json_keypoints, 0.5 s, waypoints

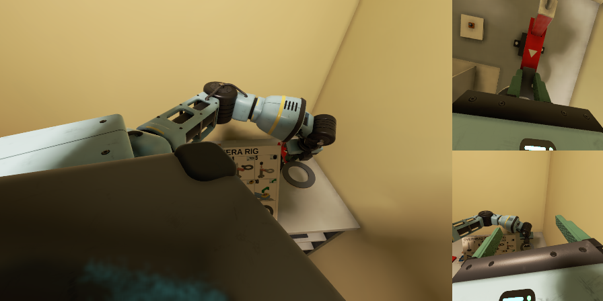R 376 -64 1371, 52 85 -7, 84 -50 20, 110. L 572 290 951, 18 33 -93, 88 -47 0, 23. Base. Head 57 43. Camera 108 68 1400, 39 61 -68, 84 -54 0
{"right": {"points": [313.5, -166.1, 1379.5, 321.7, -31.5, 1358.4, 431.0, -96.8, 1384.5]}, "left": {"points": [550.6, 250.2, 1061.9, 591.2, 279.8, 950.8, 553.4, 299.9, 950.6]}, "base": [0.0, 0.0, 0.000], "head": [1.002, 0.756]}

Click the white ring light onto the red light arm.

{"right": {"points": [316.4, -164.9, 1379.5, 324.5, -30.4, 1358.3, 433.9, -95.7, 1384.3]}, "left": {"points": [551.5, 254.2, 1046.9, 581.1, 286.5, 934.7, 563.1, 296.3, 934.6]}, "base": [0.1, 0.0, 0.000], "head": [1.000, 0.755]}
